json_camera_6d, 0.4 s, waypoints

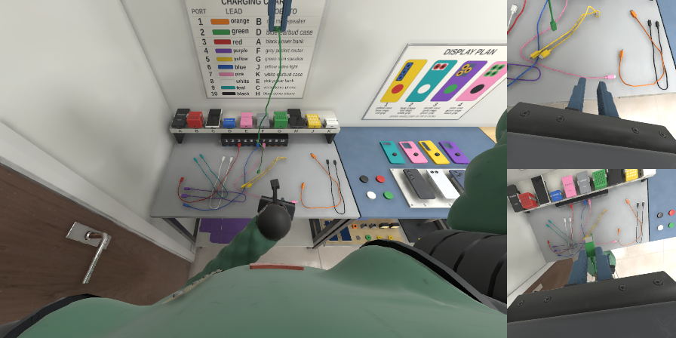R 51 -311 378, 0 41 91, 100 0 0, 15. L 90 115 660, 18 -10 98, 97 21 -16, 21. Base. Head -9 54. Camera 1550, 0 -58 -82
{"right": {"position": [0.051, -0.311, 0.378], "rotation": [0.003, -0.911, 0.413, 1.000, 0.002, -0.003], "gripper": 0.015}, "left": {"position": [0.090, 0.115, 0.660], "rotation": [0.187, -0.973, -0.133, 0.965, 0.208, -0.159], "gripper": 0.021}, "base": [0.000, 0.000, 0.000], "head": [-0.164, 0.948]}

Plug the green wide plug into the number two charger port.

{"right": {"position": [0.111, -0.274, 0.379], "rotation": [0.016, -0.918, 0.395, 1.000, 0.014, -0.008], "gripper": 0.000}, "left": {"position": [0.090, 0.114, 0.660], "rotation": [0.179, -0.975, -0.130, 0.967, 0.199, -0.158], "gripper": 0.021}, "base": [0.000, 0.000, 0.000], "head": [-0.150, 0.943]}
